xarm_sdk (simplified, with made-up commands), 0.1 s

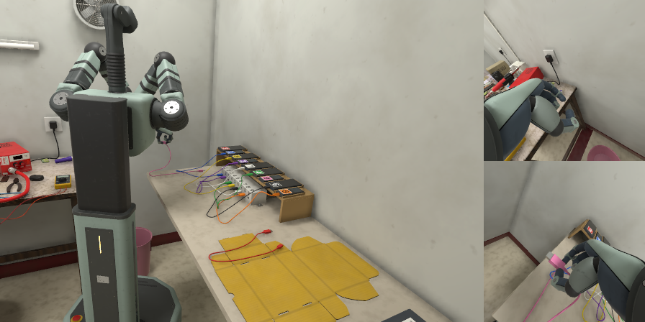R 410 -76 152, 10 6 -99, 57 -82 0, 5, tips 15 26 90, 16 50 92, 6 38 53, -8 36 47. L 525 257 204, 50 0 -87, 0 -100 0, 11, tips 15 -23 90, 15 -56 92, 5 -37 62, -9 -34 55. Base. Camera -1136 -533 647, 94 3 -33, 6 -100 8
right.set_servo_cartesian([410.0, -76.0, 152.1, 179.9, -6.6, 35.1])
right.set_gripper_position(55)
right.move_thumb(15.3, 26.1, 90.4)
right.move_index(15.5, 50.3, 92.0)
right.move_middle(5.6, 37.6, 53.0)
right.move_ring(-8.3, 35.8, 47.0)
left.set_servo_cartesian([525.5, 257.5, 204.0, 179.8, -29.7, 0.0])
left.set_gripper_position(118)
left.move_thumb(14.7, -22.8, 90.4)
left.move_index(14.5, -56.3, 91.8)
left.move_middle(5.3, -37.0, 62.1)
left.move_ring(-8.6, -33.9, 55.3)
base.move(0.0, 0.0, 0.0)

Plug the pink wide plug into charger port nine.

right.set_servo_cartesian([409.9, -75.9, 152.1, 179.9, -6.6, 35.1])
right.set_gripper_position(0)
right.move_thumb(16.5, 36.1, 86.2)
right.move_index(17.1, 40.4, 86.7)
right.move_middle(5.6, 37.4, 53.4)
right.move_ring(-8.2, 35.1, 47.7)
left.set_servo_cartesian([525.4, 257.5, 204.0, 179.9, -29.7, 0.0])
left.set_gripper_position(120)
left.move_thumb(14.8, -22.6, 90.4)
left.move_middle(5.3, -36.9, 62.6)
left.move_ring(-8.7, -33.9, 55.3)
